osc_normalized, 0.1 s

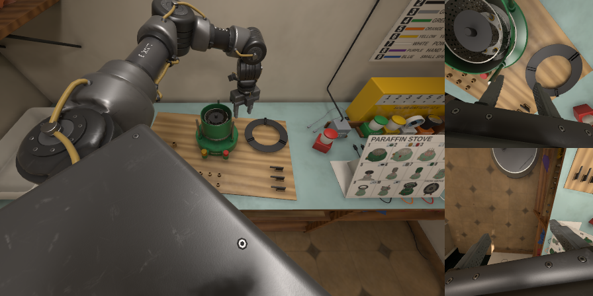R 375 -275 444, 0 0 -100, 48 88 0, 110. L 573 373 228, 0 0 -100, 93 -38 0, 55. Base. Head 43 56. Camera 102 49 778, 41 39 -83, 69 -73 0

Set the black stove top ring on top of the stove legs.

[0.000, 0.000, 0.000, 0.000, 0.000, 0.000, -1.00, 0.020, -0.122, -0.079, 0.005, 0.000, 0.143, -0.06, 0.000, 0.000, 0.000, 0.000, 0.000]
